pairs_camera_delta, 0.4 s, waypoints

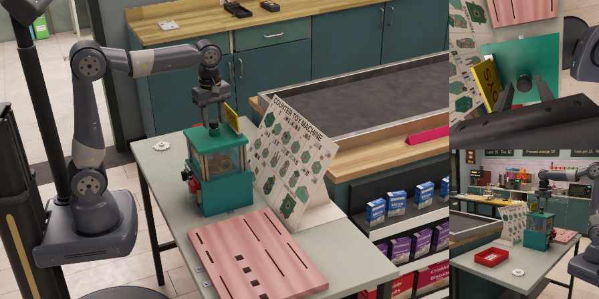R -34 -87 1637, 7 86 50, -87 30 -39, 44. Base. Camera 1805, -7 -87 -50

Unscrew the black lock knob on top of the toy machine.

position x=+1 y=+2 z=+1 rotation rx=+0.1 ry=+0.0 rz=-0.1 | base forward=+0 left=+0 turn_left=+0.0
